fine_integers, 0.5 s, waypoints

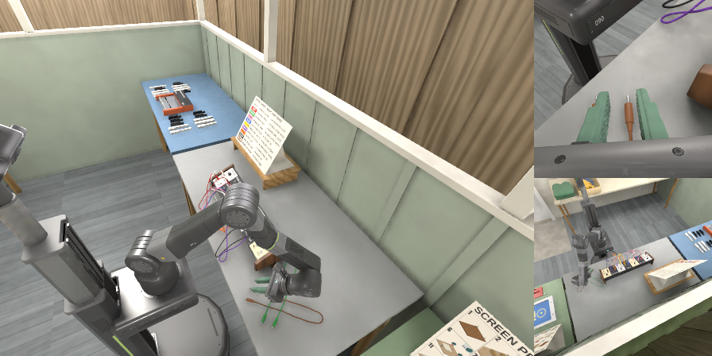R 380 -221 58, -58 60 -56, 72 69 -1, 26. Base. Camera 164 -660 1012, 37 66 -65, 88 -47 2
38018,-22111,5836,-8702,-20198,-4496,2629,0,0,0

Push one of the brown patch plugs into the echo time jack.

38018,-22111,4836,-8677,-20261,-4494,2629,11,8,-4
